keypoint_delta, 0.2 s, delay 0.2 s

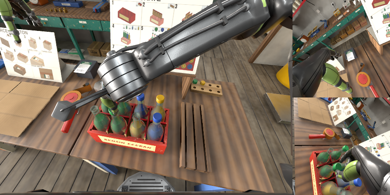R -111 333 224, 0 100 1, -61 -1 79, 13, tips 15 28 124, 15 68 125, 7 43 72, -10 40 64, -22 39 58. L -385 184 424, 0 100 0, 1 0 -100, 96, tips 15 12 123, 21 -106 124, 4 -106 125, -13 -107 122, -28 -104 102. Base. Head 0 52. Camera 600, 0 79 62, 100 0 0

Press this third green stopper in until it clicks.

R501493501496501504502501497t500506500i500502500m500501503r500500502l500500502 E500500
